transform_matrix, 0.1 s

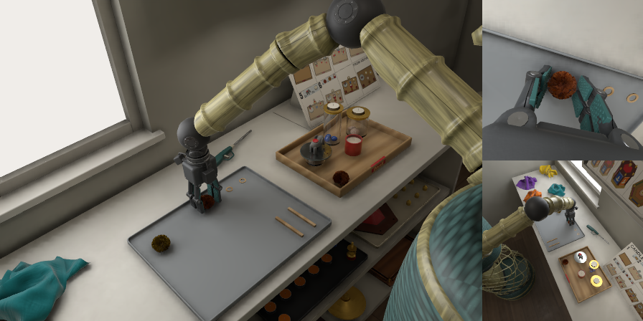R 829 -17 30, 0 0 -100, 3 -100 0, 50. Base. Camera 4 439 876, 64 -46 -61, -63 -77 -8
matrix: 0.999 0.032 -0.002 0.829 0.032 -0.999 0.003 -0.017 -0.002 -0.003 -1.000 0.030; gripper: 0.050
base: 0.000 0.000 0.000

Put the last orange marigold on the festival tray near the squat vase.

matrix: 0.999 0.032 -0.001 0.829 0.032 -0.999 0.003 -0.017 -0.001 -0.003 -1.000 0.030; gripper: 0.042
